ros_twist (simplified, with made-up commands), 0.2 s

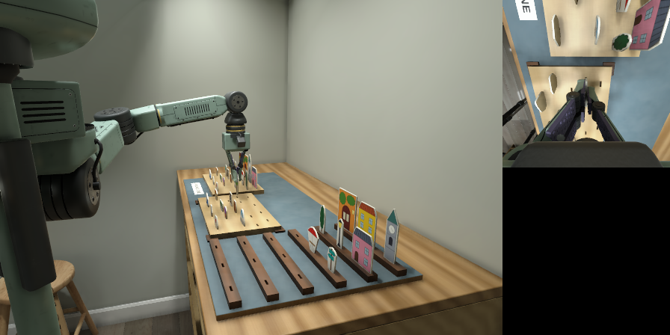R 799 4 102, 0 0 -100, 71 -70 0, 2. Base. Camera -54 -545 369, 84 49 -23, 50 -87 -1

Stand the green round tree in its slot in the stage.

twist: {linear: {x: 0.000, y: -0.001, z: -0.011}, angular: {x: 0.00, y: 0.00, z: 0.00}}
gripper: {position: 0.000}
cmd_vel: {linear: {x: 0.000, y: 0.000}, angular: {z: 0.00}}
